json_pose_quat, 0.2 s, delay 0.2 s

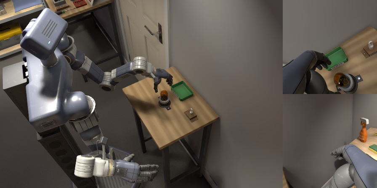R 245 -414 251, 66 33 -68, 56 -81 15, 96, tips 15 -12 123, 21 106 124, 4 106 125, -13 107 122, -28 104 102. L 510 3 141, -1 -6 -100, -98 -18 2, 74, tips 15 -3 124, 21 -91 126, 4 -91 125, -12 -92 122, -28 -94 108. Base. Camera 171 -856 1197, 15 63 -76, 93 -35 -10
{"right": {"position": [0.245, -0.414, 0.251], "rotation": [0.050, -0.865, -0.302, -0.397], "gripper": 0.096, "thumb": [0.015, -0.012, 0.123], "index": [0.021, 0.106, 0.124], "middle": [0.004, 0.106, 0.125], "ring": [-0.013, 0.107, 0.122], "little": [-0.028, 0.104, 0.102]}, "left": {"position": [0.510, 0.003, 0.141], "rotation": [0.027, 0.768, -0.640, 0.013], "gripper": 0.074, "thumb": [0.015, -0.003, 0.124], "index": [0.021, -0.091, 0.126], "middle": [0.004, -0.091, 0.125], "ring": [-0.012, -0.092, 0.122], "little": [-0.028, -0.094, 0.108]}, "base": [0.000, 0.000, 0.000]}

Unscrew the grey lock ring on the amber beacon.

{"left": {"position": [0.511, 0.002, 0.095], "rotation": [0.001, 0.679, -0.734, -0.001], "thumb": [0.015, -0.002, 0.124]}}
